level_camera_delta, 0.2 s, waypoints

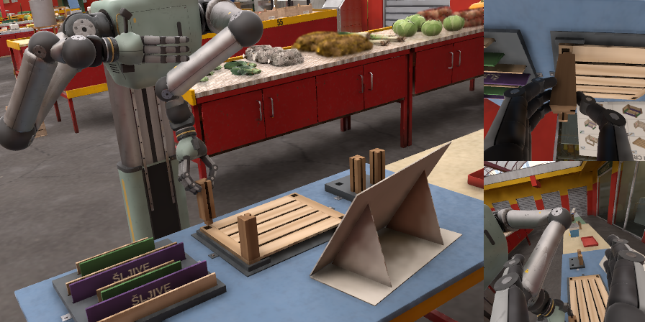R -202 163 1382, 83 8 56, 55 8 -83, 126, tips 0 -75 145, 23 74 147, 0 74 147, -23 74 147. L -171 580 1440, 23 87 -43, 87 2 50, 29, tips 0 24 144, 23 -20 146, 0 -23 147, -23 -22 147. Base. Camera 722, -3 34 94, 100 10 0

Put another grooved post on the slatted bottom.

R500500500500500500500 L498503498500504501485t500475489i500511497m500519493r500517494 B500500500
